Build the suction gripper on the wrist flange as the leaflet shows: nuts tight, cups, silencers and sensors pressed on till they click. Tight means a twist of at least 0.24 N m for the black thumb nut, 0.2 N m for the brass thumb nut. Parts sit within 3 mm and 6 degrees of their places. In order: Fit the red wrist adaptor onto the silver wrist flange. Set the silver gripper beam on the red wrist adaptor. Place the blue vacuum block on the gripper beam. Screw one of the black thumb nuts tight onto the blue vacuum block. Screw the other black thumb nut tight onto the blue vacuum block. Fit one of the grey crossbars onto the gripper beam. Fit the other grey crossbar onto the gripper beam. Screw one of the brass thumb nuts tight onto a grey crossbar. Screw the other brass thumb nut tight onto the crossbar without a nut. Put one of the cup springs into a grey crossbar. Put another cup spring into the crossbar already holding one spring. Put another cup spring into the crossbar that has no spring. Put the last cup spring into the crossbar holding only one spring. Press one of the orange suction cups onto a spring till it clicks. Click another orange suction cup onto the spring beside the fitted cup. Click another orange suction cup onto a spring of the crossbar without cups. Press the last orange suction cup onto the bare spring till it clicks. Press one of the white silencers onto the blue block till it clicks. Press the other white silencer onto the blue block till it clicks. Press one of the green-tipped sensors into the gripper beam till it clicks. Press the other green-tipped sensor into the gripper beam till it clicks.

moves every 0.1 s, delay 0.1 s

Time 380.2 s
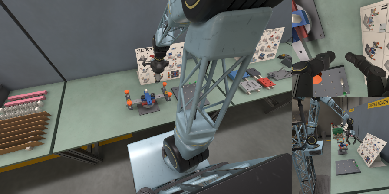C554 R521646398499600507500493600022t500476675i530624658m500522678r470625657e529503302 E483554

R546514525501509500500
R549514517501509500500
R551513510501509500500
R552513503501509499500
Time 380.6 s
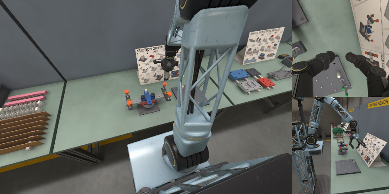C554 R540652407500600507513493599023t500476676i530624657m500522678r470625657e530507314 E483554

R553512497501509499500
R552513494500509500500
R552512493500508500500
R548514493500507499500
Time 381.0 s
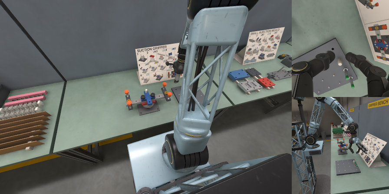C554 R562657406501600507526493596023t500476676i530624657m500522678r470625657e535509320 E483554

R539516494500507499500
R526520496500505499500
R514523498
R506519499
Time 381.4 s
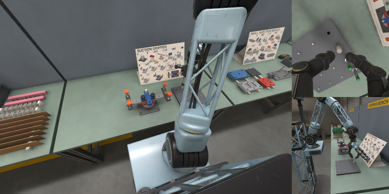C554 R576665404502600506534493594023t500476676i530624657m500522678r470625657e540511326 E483554

hold
R500501500501500500500
hold
hold
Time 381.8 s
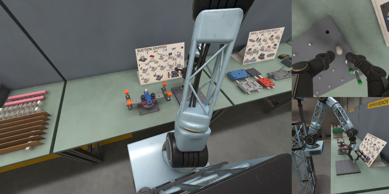C554 R577668404502600507534493594023t500476676i530624657m500522678r470625657e542513330 E483554

R500506500
R500516499
R500520500t500503500m500497500
R500516500t500504500m500496500
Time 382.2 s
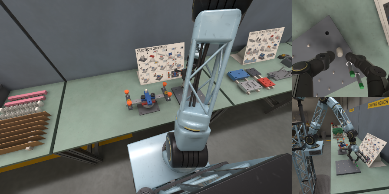C554 R577673404502600507534493594023t500476676i530624657m500522678r470625657e542514332 E483554

R499508500t500504500m500496500
R500503499t500504500m500496500
Rt500504500m500496500
R500500500t500504500m500496500
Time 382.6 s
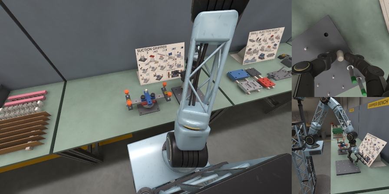C554 R577676404502600507534493594014t500480676i530624657m500518678r470625657e543516335 E483554

Rt500504498i500499501m500493497r500499501
Rt500513494i500494505m500479490r500496504
R500490500t500521490i500493506m500467482r500492507
R500474500t500522489i500492506m500466481r500491507
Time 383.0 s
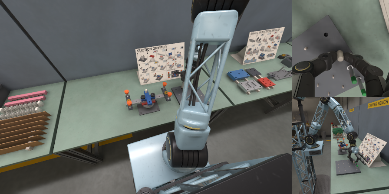C554 R577676404502600507534493594010t500482675i530621660m500515677r470623659e543516335 E483554

R499457499t500522490i500492506m500466482r500492507
R498448498i500492506r500492506
R492447494i500492505r500492505
R483450488i500492505r500492505
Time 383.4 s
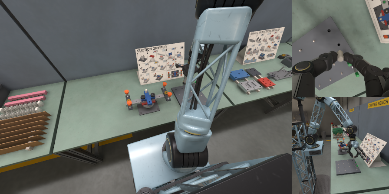C554 R576658404502600508534492594009t500483675i530612667m500515677r470612667e541510324 E483554

R472459479499504500500i500492505r500494504
R463470473499510500500i500492505r500493504
R458481469499512500500i500492505
R455488467499511500500
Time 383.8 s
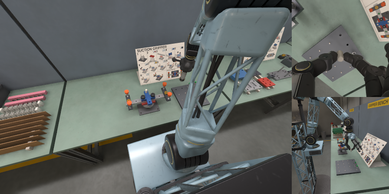C554 R564642395503600508542492590009t500483675i530602673m500515677r470603673e538503304 E483554

R454490466499510501500r500497501
R454491466499509501500i500499500r500497501
R454491466499509500500r500497501
R454491466499509500500i500499500r500496502
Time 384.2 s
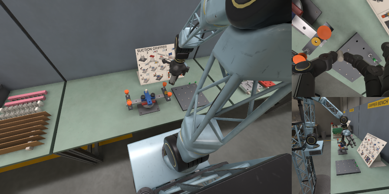C554 R545638380504600507554492583009t500483675i530598675m500515677r470598675e539499285 E483554

R454491466499510501500i500498501
R454491466499510501500
R454491467499510501500
R454491467499509501500
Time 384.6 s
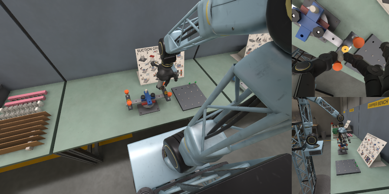C554 R526634366505600506566492575009t500483675i530596676m500515677r470595676e542499271 E483554

R458496469499509501500
R464502473499509501500
R472512480499507501500
R480521486
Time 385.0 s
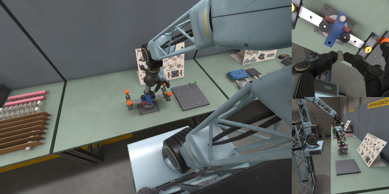C554 R510633354506600506575492566009t500483675i530596676m500515677r470595676e545499263 E483554

R488526492
R493527496
R498520498
hold
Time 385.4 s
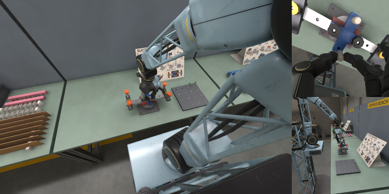C554 R506644351506600505576492564009t500483675i530596676m500515677r470595676e541498269 E483554

R500501500
hold
hold
hold
